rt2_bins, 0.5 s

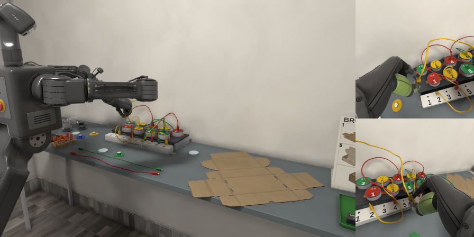R 497 -107 998, 38 26 -89, 77 -61 15, 1, tips 15 35 124, 16 57 126, 7 45 64, -10 43 56, -22 42 51. L 588 87 1038, 7 -36 -93, -99 -12 -3, 0, tips 14 -36 124, 18 -57 125, 7 -45 63, -10 -43 56, -22 -42 51. Base. Camera -522 -1027 1339, 83 49 -26, 51 -86 0

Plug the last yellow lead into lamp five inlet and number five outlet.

0 158 134 97 161 105 68 255 128 128 128 128 128 128 128 128 128 128 128 128 128 128 128 191 84 125 98 126 141 255 128 128 128 128 128 128 128 128 128 128 128 128 128 128 128 128 128 128
